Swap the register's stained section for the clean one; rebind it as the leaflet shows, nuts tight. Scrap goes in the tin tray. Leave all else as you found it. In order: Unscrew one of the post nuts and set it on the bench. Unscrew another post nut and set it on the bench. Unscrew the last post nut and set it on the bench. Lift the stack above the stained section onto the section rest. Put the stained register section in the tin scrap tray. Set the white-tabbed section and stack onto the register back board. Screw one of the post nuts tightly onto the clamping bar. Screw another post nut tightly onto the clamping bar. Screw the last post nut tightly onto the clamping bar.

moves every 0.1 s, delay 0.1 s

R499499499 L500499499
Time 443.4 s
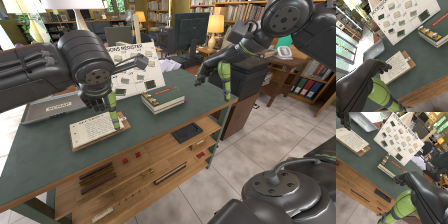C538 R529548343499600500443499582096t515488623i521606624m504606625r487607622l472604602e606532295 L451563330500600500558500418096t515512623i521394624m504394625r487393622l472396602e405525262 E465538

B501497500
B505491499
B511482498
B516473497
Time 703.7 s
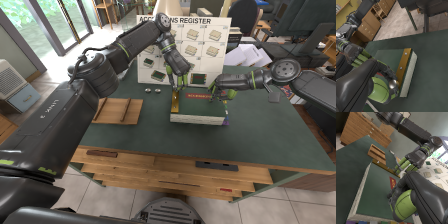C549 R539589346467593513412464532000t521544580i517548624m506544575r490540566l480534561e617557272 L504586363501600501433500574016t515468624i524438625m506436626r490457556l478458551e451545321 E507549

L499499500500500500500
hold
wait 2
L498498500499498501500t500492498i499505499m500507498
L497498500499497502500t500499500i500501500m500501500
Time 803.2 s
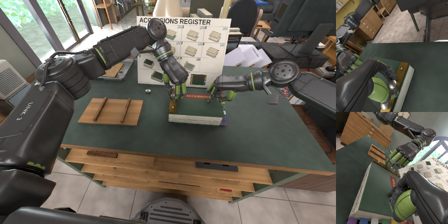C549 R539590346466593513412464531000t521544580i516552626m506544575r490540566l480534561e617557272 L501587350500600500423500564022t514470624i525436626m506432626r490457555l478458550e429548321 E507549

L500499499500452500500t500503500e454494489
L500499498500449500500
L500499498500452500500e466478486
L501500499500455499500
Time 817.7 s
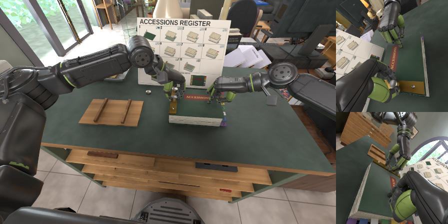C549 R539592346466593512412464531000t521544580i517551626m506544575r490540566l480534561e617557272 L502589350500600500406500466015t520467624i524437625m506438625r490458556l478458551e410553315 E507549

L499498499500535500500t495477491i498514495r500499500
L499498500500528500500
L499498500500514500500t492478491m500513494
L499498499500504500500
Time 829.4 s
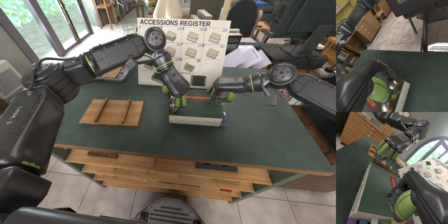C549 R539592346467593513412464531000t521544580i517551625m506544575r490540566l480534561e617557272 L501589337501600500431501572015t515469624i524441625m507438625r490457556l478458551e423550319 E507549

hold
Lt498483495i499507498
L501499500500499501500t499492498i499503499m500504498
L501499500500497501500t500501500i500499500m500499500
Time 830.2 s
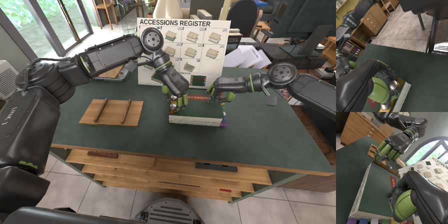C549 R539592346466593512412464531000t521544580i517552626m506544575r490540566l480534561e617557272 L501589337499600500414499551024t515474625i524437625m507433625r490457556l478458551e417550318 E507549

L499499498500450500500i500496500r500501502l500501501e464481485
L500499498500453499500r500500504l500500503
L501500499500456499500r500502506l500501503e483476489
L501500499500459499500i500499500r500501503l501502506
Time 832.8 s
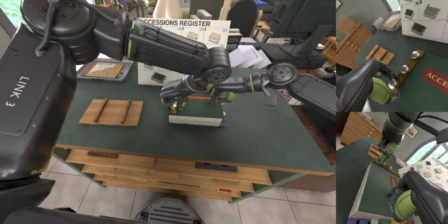C549 R539592346466593512412464531000t521544580i517551626m506544575r490540566l480534561e617557272 L502588338500600500589500454028t515475625i523432625m507432625r490460566l478461559e453518314 E507549

hold
L499499500t500494500i500504500m500505500
L499498500500501500500
Lt500494500i500504500m500502500
L500499499500503500500t500495500i500504501m500499500
L500499499500508500500t499500499i500504500
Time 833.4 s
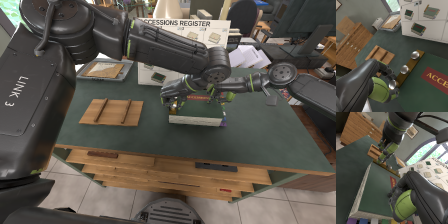C549 R539592346466593512412464531000t521544580i517551626m506544575r490540566l480534561e617557272 L502588338500600500589500454021t516470625i523435625m507434626r490460566l478461559e453518314 E507549

L499499499500516500500t500496499i500501500m500504499
L498500499500532500500t500490497i499503498m499508497r500500498l501500499e479491498
L498500499500547499500r500500497l501500497
L497499499500554499500t500489497i500503499m500507498
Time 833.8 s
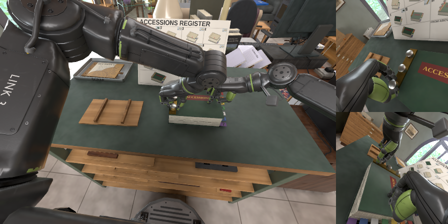C549 R539592346466593512412464531000t521544580i517552626m506544575r490540566l480534561e616557272 L502588338500600500566500424017t516468624i523438625m506435625r490460565l479461558e444515313 E507549

L497499499500555500500t499488496i500504499m500506498r500500497l501500498e451499497
L497499499500556500500t498486496m500507498r500500497l501500498
L497499499500555500500t498485495i499505498m500507497l500500498e446510493
L497499499500552499500t498484495m500508497r500500497l500500498
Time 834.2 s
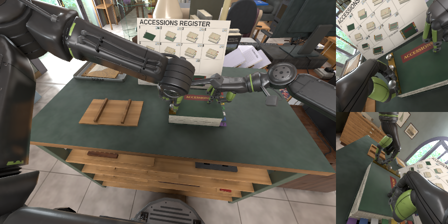C549 R539592346466593513412464531000t521544580i517552626m506544575r490540566l480534561e617557272 L501588337500600500488500401016t518467624i524438625m506436625r490460561l479460555e422517312 E507549

L497499500499548499500l500500498e459510490
L497499500499543499500t497485495i499506498r500499497l500499498
L498499500500538499500e478509494
L498499501500536499500
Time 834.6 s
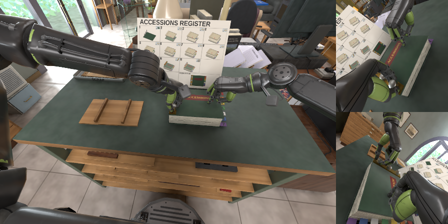C549 R539592346466593512412464531000t521544580i517551626m506544575r490540566l480534561e617557272 L501588337499600500428499431015t517466624i523437625m506435625r490459558l479460553e409521309 E507549

L498499501500535499500t497486495r500499499l500499499e488525503
L499498501499536499500e490539508
L499498501499536499500e497547511
L499498502500539499500r499499499l500499499e506551513
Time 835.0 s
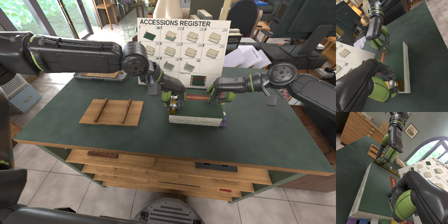C549 R539592346466593513412464532000t521544580i517551626m506544575r490540566l480534561e617557272 L501588337500600500403500477015t516467624i523438624m506435625r490458557l478459552e405536311 E507549

L498498502500545500500e519546515
L498498502499551500500
L499498502499554500500
L499497501499549500500
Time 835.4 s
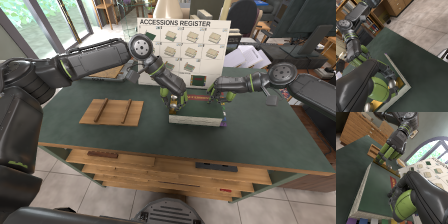C549 R539592346467593513412464532000t521544580i517551626m506544575r490540566l480534561e617557272 L500589337500600501411500545015t516466624i523438624m506435626r490458556l478458551e417550318 E507549

L499497501499529500500
L500497500
hold
Lt497487496i499505499m500510496r500499500
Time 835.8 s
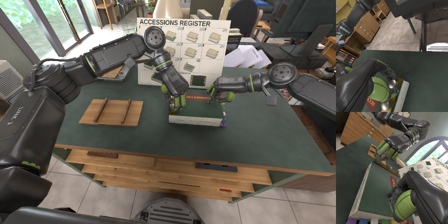C549 R539592346466593513412464531000t521544580i517551626m506544575r490540566l480534561e617557272 L500589337500600500432500573015t516466624i523438624m506435626r490458556l478458551e423551320 E507549

Lt497492497i500503499m500508497
hold
L500496499t497491497
hold
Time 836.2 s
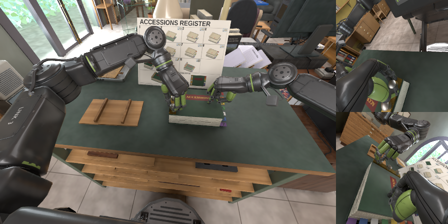C549 R539592346466593513412464531000t521544580i517551626m506544575r490540566l480534561e617557272 L500588337500600500432500573016t515467624i524438624m507435626r490457556l478458551e424551320 E507549

L500496500
Lt499488497
L500496499t499486495i499504499m499509496
Lt499485495i499505499m499510496
Lt499491497i499503499m500506497
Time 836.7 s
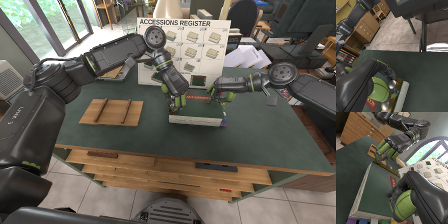C549 R539592346466593512412464532000t521544580i517551625m506544575r490540566l480534561e617557272 L500588337500600500432500573016t515467624i524438625m506434626r490457556l478458551e424550319 E507549

Lt500499500i500500499m501501500
L500496499500497500500t500502500i500498500m501498500
L500497499500490500500t500504500i500496500m500496500
L500500500500479500500
L500501499500462500500e468495490
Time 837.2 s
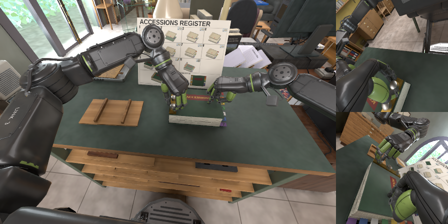C549 R539592346466593513412464532000t521544580i517551626m506544575r490540566l480534561e617557272 L500587337500600500421500561024t515472624i524435624m507431626r490457556l478458551e420550319 E507549

L499501499500451500500t500502500m500501500r500501502l500501501
L499499498500451500500t500502500i500499501r500503503l500501502e466481485
L500500498500454500500r500502506l501502505
L501500499500456500500i500499501r500501505l501501503
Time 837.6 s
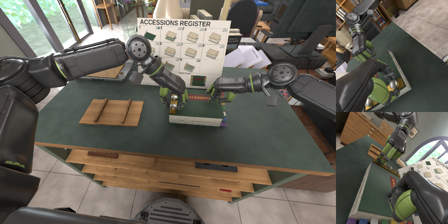C549 R539592346467593513412464532000t521544580i517551625m506544575r490540566l480534561e617557272 L500587337499600500400499503026t515473624i524433625m507431626r490459558l478459552e408546314 E507549

L501500499500458499500r500500504e494477493
L501499499500459499500l500500502
L501499499500460500500r500500502e508475499
L501500500500460500500r500500502
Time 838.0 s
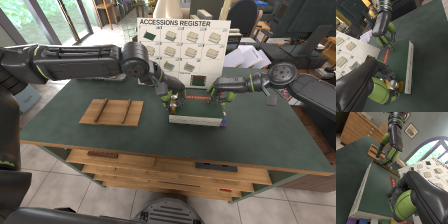C549 R539592346467593513412464532000t521544580i517551625m506544575r490540566l480534561e617557272 L501587337500600500421500439027t515474624i524433626m507432626r490460564l478460556e406533311 E507549

L501500500500458500500l500500502
L501499500500451500500
L502499501500446501500e547482512
L502499501500445501500r500500501l501501501
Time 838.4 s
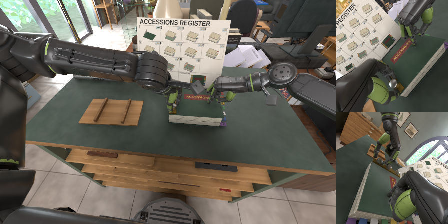C549 R539592346467593513412464532000t521544580i517551625m506544575r490540566l480534561e617557272 L501587337501600500480500402027t515474624i524433626m507432626r490460565l478460558e420527315 E507549

L501499501500444501500i500499500
L501499500500443501500e555496506
L501500499500443501500l500500501e554490500
L500500499499444501500e551481492
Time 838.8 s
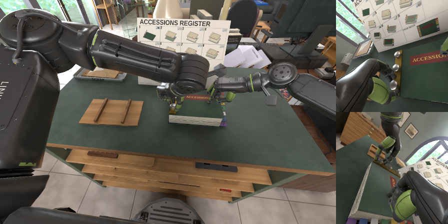C549 R539592346466593513412464532000t521544580i517551626m506544575r490540566l480534561e617557272 L502587338501600500559500420027t515474624i524432626m507432626r490460566l479461559e442523317 E507549

L500499500499451501500e542480489
L500498500500471501500
L500499499500491500500
L498500499
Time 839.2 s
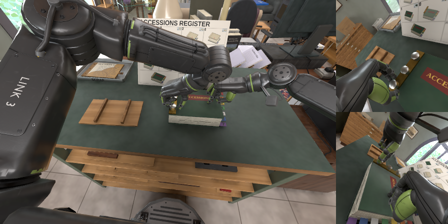C549 R539592346466593513412464532000t521544580i517552626m506544575r490540566l480534561e616557272 L502587338500600500589500455028t515474624i524432626m507431626r490460566l478461560e453518314 E507549

Lm499501499
hold
hold
L500501499
L499501499
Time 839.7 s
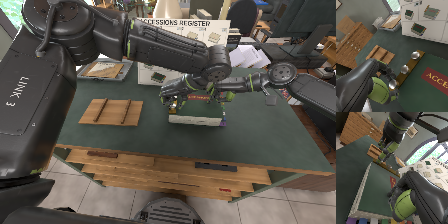C549 R539592346466593513412464531000t521544580i517551626m506544575r490540566l480534561e617557272 L502588338500600500589500454027t515474624i524432626m506432625r490460566l478461560e453519314 E507549

Lm501500500
hold
hold
Lt500495500i500506500m500505500
L499500500500501500500
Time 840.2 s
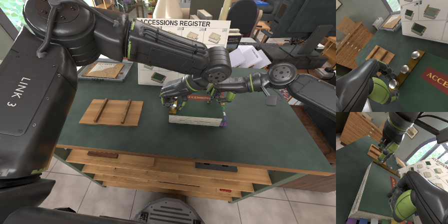C549 R539592346466593513412464532000t521544580i517551626m506544575r490540566l480534561e617557272 L502588338500600500589500454027t515474624i524432626m507432625r490460566l478461560e453519314 E507549

Lt500495500i500506500m499500500
L500500499500502500500t500496500i500501500m500498500
L500499499500508500500t501495499i499504499m500504499l501500499
L499499499500516500500t501490497i499507498m500507498r500500497l501500497e491493498
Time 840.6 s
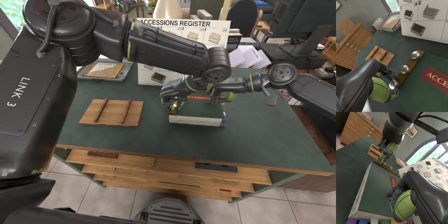C549 R539592346466593513412464532000t521544580i517551626m506544575r490540566l480534561e617557272 L502588338500600500587500451020t515469625i524436626m506433626r490460566l478461560e452519314 E507549

L498499499500532499500t501492497
L498499499500547499500t500490497i499507498m500507498r500500497l501500497
L498499499500555499500t500489497r500500497l501500498e456494497
L498499499500555500500t500487496l500500498
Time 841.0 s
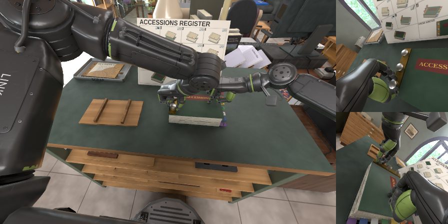C549 R539592346466593513412464532000t521544580i517551626m506544575r490540566l480534561e617557272 L502588338500600500549500413017t516469624i524439625m506435625r490460563l479461556e439515314 E507549

L498499498500556500500t500485495i499506498m500507498r500500497l500500498e447505495
L498499499499555499500t500484494i499507497m500507497l500500498
L497499499499552499500r500499497l500499498e449514492
L497499499500548499500t499485495l500499498e460509490
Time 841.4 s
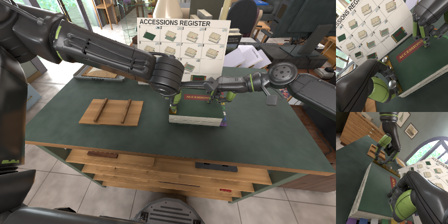C549 R539592346466593513412464532000t521544580i517551625m506544575r490540566l480534561e617557272 L501588337499600499469499405016t516468624i524439625m506435625r490460560l479460554e417519311 E507549

L498499499500544499500
L498499500499538499500i498508498m500508497r500499498l500499498e478510494
L498499500499535499500
L499498500500535499500e488523502
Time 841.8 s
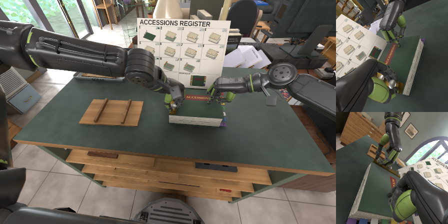C549 R539592346466593513412464532000t521544580i517551625m506544575r490540566l480534561e617557272 L501588337499600500419500442016t515467624i525438625m506435625r490459557l478459551e407524309 E507549

L499498501499535499500t500486496r499499499e492538508
L499498501499535499500e498546511
L499498501500539500500t500490497i499505498m500507498r500498499e508548513
L498498501500546500500t500488496i498506498e520547515
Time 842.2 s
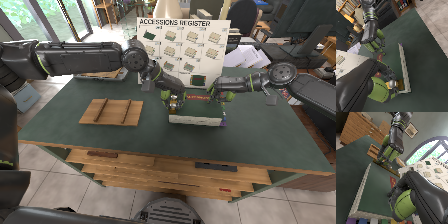C549 R539592346466593513412464532000t521544580i517551625m506544575r490540566l480534561e617557272 L500588337500600500400500490016t515468624i524438625m506435625r490458556l478459551e406541313 E507549

L498498501500552500500t500486495i498507497m499509497r500499500
L499498501500554500500
L499498500500548500500i499509497
L499497500499528500500
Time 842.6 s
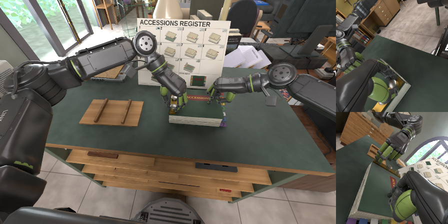C549 R539592346466593513412464532000t521544580i517551625m506544575r490540566l480534561e617557272 L500589338500600500421500562016t515467624i524438625m505435625r490457556l478459551e421552319 E507549

L499497499500510501500t499490497i499506498m501507497
L499497499t499491497i499504499
hold
L499498500500499500500t500493498i499503499m500505498
